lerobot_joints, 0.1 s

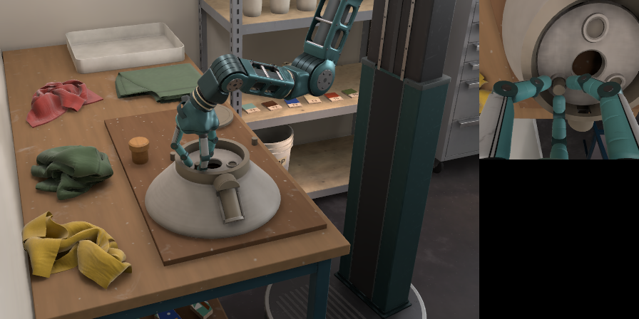R joints -7 18 95 -29 -83 -136, 526 3 945, 1 0 -100, -76 65 -1, 25, tips 0 -21 152, 17 10 152, -18 10 152. Torso joints 788. Base. Camera 1088 1117 1673, -45 -74 -50, -86 52 0
{"j1.pos": -7.4, "j2.pos": 17.6, "j3.pos": 94.7, "j4.pos": -29.1, "j5.pos": -83.2, "j6.pos": -136.0, "grip.pos": 17, "thumb_x.pos": 0.0, "thumb_y.pos": -21.3, "thumb_z.pos": 151.8, "index_x.pos": 17.5, "index_y.pos": 10.1, "index_z.pos": 151.8, "middle_x.pos": -17.8, "middle_y.pos": 10.3, "middle_z.pos": 151.9, "t1.pos": 787.9, "forward.pos": 0.0, "left.pos": 0.0, "turn_left.pos": 0.0}

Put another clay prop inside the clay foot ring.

{"j1.pos": -7.4, "j2.pos": 17.6, "j3.pos": 94.7, "j4.pos": -29.1, "j5.pos": -83.2, "j6.pos": -136.0, "grip.pos": 19, "thumb_x.pos": 0.0, "thumb_y.pos": -22.1, "thumb_z.pos": 151.8, "index_x.pos": 19.0, "index_y.pos": 11.1, "index_z.pos": 151.9, "middle_x.pos": -19.1, "middle_y.pos": 10.7, "middle_z.pos": 152.0, "t1.pos": 787.8, "forward.pos": -0.2, "left.pos": 0.0, "turn_left.pos": 0.0}
